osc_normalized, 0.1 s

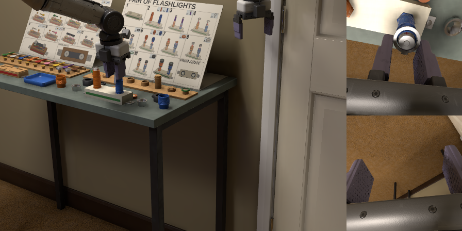R 103 -250 207, 0 -3 -100, 4 -100 3, 94. L 182 184 98, 11 -9 -99, -78 -63 -3, 30. Base. Camera -1505 541 609, 89 -29 -36, -31 -95 -1

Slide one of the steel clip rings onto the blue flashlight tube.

[0.000, 0.000, 0.000, 0.000, 0.000, 0.000, -1.00, 0.000, 0.000, 0.000, 0.000, 0.000, 0.000, 1.00, 0.000, 0.000, 0.000]
